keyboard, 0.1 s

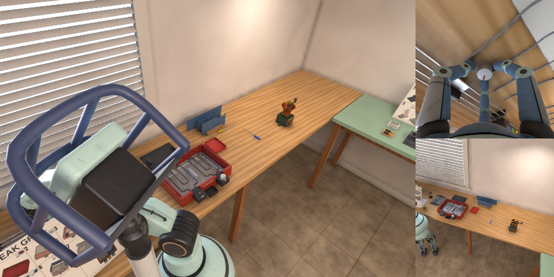R -658 1087 582, 0 100 0, -44 0 -90, 38, tips 0 -27 146, 23 13 147, -24 13 147. Base. Camera 1103, 3 64 77, 100 -4 0

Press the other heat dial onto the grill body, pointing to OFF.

> x17 thumb 0 -2 0 index 2 1 0 middle -1 1 0
